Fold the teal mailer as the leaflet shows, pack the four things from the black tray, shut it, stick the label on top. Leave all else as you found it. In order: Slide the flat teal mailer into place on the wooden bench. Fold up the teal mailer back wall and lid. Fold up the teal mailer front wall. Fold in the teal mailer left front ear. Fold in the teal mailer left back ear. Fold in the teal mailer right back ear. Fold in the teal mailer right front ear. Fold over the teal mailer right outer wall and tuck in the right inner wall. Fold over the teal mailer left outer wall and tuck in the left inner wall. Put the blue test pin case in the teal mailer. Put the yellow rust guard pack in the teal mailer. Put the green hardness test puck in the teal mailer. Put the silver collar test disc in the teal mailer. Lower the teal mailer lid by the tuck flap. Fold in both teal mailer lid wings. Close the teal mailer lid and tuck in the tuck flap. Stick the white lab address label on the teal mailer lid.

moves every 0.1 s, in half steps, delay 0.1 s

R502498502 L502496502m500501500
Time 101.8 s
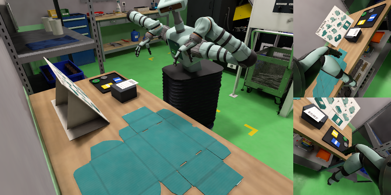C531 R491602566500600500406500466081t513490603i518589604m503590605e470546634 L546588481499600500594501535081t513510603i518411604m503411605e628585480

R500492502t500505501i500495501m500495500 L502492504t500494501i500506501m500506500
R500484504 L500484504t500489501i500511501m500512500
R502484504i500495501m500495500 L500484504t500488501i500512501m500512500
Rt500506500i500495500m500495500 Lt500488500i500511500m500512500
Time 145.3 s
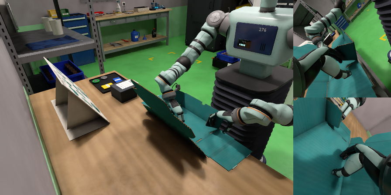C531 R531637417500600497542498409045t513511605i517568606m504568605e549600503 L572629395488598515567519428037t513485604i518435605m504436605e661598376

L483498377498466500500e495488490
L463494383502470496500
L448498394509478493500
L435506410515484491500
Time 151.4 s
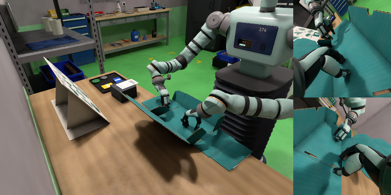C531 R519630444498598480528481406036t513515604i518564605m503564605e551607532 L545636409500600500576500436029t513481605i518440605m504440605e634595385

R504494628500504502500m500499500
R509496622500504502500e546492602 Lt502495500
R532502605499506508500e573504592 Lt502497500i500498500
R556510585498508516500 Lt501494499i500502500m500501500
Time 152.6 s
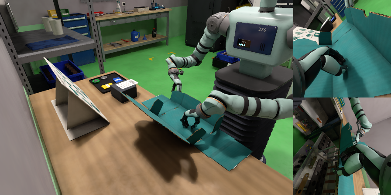C531 R534634475477592468532476408036t513515604i518564605m504563605e580614562 L545637410499600501577502436011t514469602i517444603m504445604e634596386

R483474429498480482500e418486443 Lt499514502i501494502m500493502
R501482430510478479500e420478441 Lt499515502i501494502m500493502
R518488434518478480500 Lt498514502
R531494445525478484500m499502500 Lt498514502i501494502
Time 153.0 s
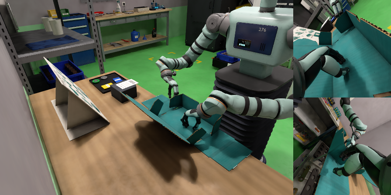C531 R531629460496594465542470415036t513515604i518564605m504563605e562612549 L545636410499600501577502436021t514476603i518442605m504442605e634596386

R542502456527480483500m500501500 Lt498514502i501493502m499494502
R545508466525482486500 Lt498514502
R528504481515488493500 Lt498514502i501492502
R509500493i500501500 Lt498514502i501491502
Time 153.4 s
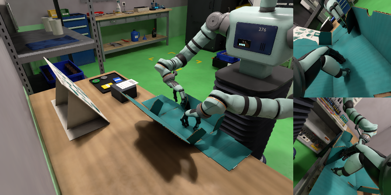C531 R539630450512598484552480417036t513515604i518563605m503564605e551606538 L545636410499600501577501436024t513478604i518443605m503440605e634595386

Lt498515501
Lt497516501
Li501490501
hold
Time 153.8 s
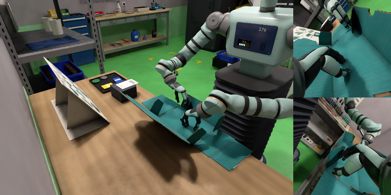C531 R541630450513598486554481418036t513515604i518563605m504564605e550606537 L545636409499600501577501436027t513480604i518443606m503439605e634595386

R500500496 Lt497514501i501489501
R501500494 Lt497515501m500497502
hold
Lm500497501
Ri499501500 Li500490500m501497501
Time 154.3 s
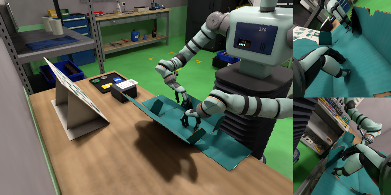C531 R541631449513598486554481418036t513515604i518563605m504564605e550606537 L545636410500600501577501436028t513481605i518440606m503440606e634595386

hold
R489496507500504500500t500497500i500505500m500502500 Lt497515500
R457492536496512500500 Li500495500m500498501
R428488565492520501500i501504500m500502500e507496554 L508524495i500497500
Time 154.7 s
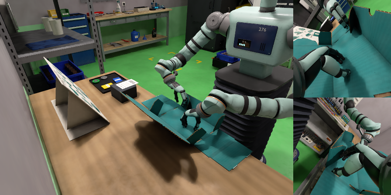C531 R538630451513598485552481417039t513514604i517566605m504565605e550605538 L545636410500600500577500436031t513481604i518435605m504440605e634595386

R419486584484524499500e520500566 Li500499501
R424488593474524496500i500499500e537506571 L508522495
R439490598458524498500e560520567 Li500500501
R452496593446524501500e577532551 Lt498510501i500501501
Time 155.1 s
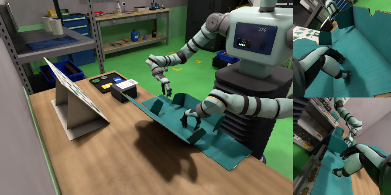C531 R521627470510594466536465413042t513512604i518568605m504567605e554605552 L545636410500600501577501436036t512486605i518435606m503440605e634595386

R465516578448524499500e578536523 Lt498508500i500502500
R479538554458524498500 Lt499506500i500503500
R493556529470520497500 Li500504500
R504558504480514496500 L507522493t499504501i500505500
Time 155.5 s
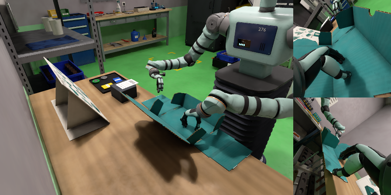C531 R514632485502575434520435427042t513512604i518567605m504567605e570613558 L545636410499600501577501436036t511487605i518436606m503440605e634595386

R516540478 Lt500503501i500506500
R523512466 Lt500502501
R519476470 Lt500501500i500507499
R512442477 Lt500500501i500508499m500499501
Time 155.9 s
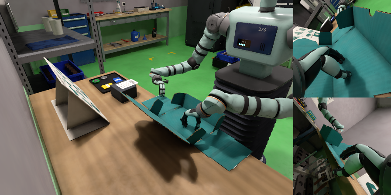C531 R517638481500571429516430430042t513512604i518567605m504567605e577617553 L545636410500600501577501436036t512486605i518436606m503440606e634595386

R509416471 Lt500499500i500509498
R508404461500498500500 Lt501498500i500510498m500499500
R509404447500492500500 Lt501497500i500503500
R508412437498488500500 Lt501497500i500497501
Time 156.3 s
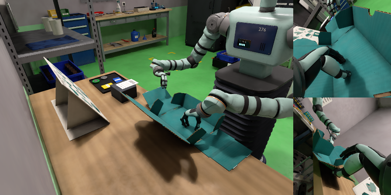C531 R519620474501572430517431430043t513511604i518567605m504567605e575615556 L545636410500600500577500436031t512485605i518445604m503438605e634595386

R510424431498488500500e449488467 Lt501497500m500502501
R513438424500488500500t500502500e452490456 Lt501496500i500496500
R515452422502490500500e458490454 Lt501495500m500503501
R515466426504492502500t500503500e465492453 Li500496501
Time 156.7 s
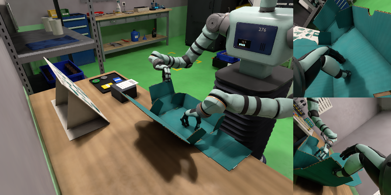C531 R522604458507572431524431431044t513511604i518567605m504567605e564612549 L545636410500600500576500436032t512485605i518442605m504438605e634595385

R516476430502494502500 Lt502494499
R515484440502494500500 Lt502493499i500499500m500504500
R509492467 Lt502492499
hold
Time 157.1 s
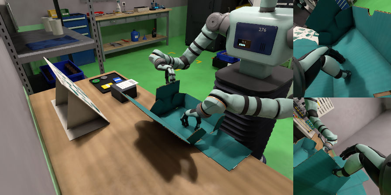C531 R525600445510573433528433431042t513512605i518567605m504567605e557611539 L545636409500600500576500435033t512485605i518440605m504438605e634595385

Lt502491499m500505500
hold
Rt500502500 Lt502490499
Lt502489499
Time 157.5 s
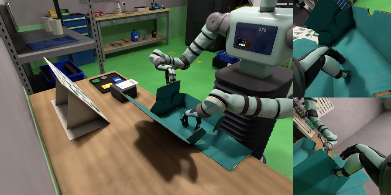C531 R526600445510573433528433431042t513512605i518567605m504567605e557610539 L545636409500600500576500435032t512484605i518440605m504439605e634595385

R480508522498504500500 Lm500504501
R451518555496508500500 Lt502489499i500501501
R436530570496508498500
R434540572496508498500 Lt502489498i500502500m500502500
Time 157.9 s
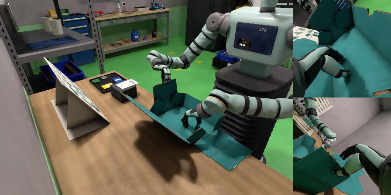C531 R519603453508572431525432432041t513513605i518567605m504567605e557610542 L545636409500600500576500436029t513482605i518439606m504442605e634595385

R438544572498506498500 Lt502490498m499500500
R442546572502502496500t500499500 Lt502491498
R449548575505494489500 L505494493500502500500m500499500
R457552576506484481500 L509456489502502502500
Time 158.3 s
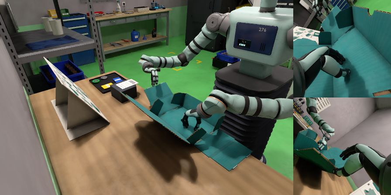C531 R505613469509571430521430432041t513513605i518567605m504567605e557608548 L546636409500600500576500435023t513477604i518439605m503443605e634595385

R473534555505486486500 L514420475507504507500t499503501m500498500
R494510523504494496500 L522410458511510513500t498507501
R507498505 L520422436511514513500t498508501
L508440417511516509500
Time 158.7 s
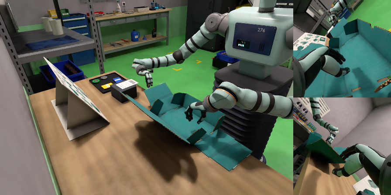C531 R500620479520571433521430432042t513513605i518567605m504567605e551603550 L548621402494600506572509432024t513477604i518441605m503441605e638591379

L494458410509518507500
L486474413509518507500
L491486443504512504500
L498494480500504502500
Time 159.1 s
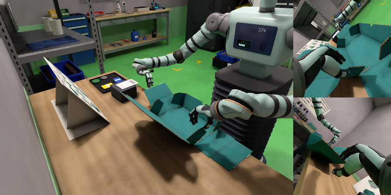C531 R500620478520572433521430431042t513513605i518567605m504567605e551603550 L546613383489598514562518424028t512481604i518441605m503441605e635583375

L504496498
hold
hold
hold
